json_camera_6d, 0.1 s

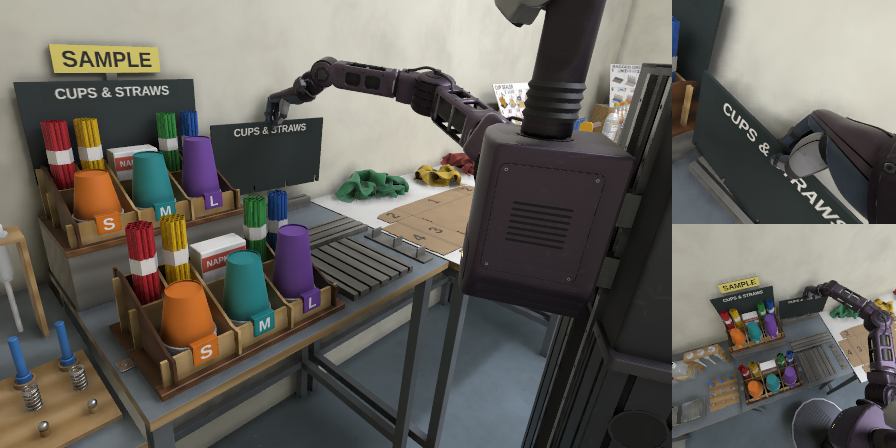R -167 -255 1122, -34 88 33, -80 -46 39, 0, tips 15 33 104, 18 46 106, 4 42 105, -10 38 102, -23 40 92. Base. Camera 452, 5 -92 -39
{"arm": {"position": [-0.167, -0.255, 1.122], "rotation": [-0.498, 0.132, -0.857, -0.798, -0.458, 0.393], "gripper": 0.000, "thumb": [0.015, 0.033, 0.104], "index": [0.018, 0.046, 0.106], "middle": [0.004, 0.042, 0.105], "ring": [-0.010, 0.038, 0.102], "little": [-0.023, 0.040, 0.092]}, "base": [0.000, 0.000, 0.000]}

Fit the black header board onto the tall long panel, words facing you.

{"arm": {"position": [-0.145, -0.292, 1.083], "rotation": [-0.499, 0.128, -0.857, -0.799, -0.450, 0.398], "gripper": 0.000, "thumb": [0.016, 0.061, 0.088], "index": [0.017, 0.028, 0.097], "middle": [0.004, 0.034, 0.101], "ring": [-0.010, 0.035, 0.100], "little": [-0.023, 0.040, 0.092]}, "base": [0.000, 0.000, 0.000]}
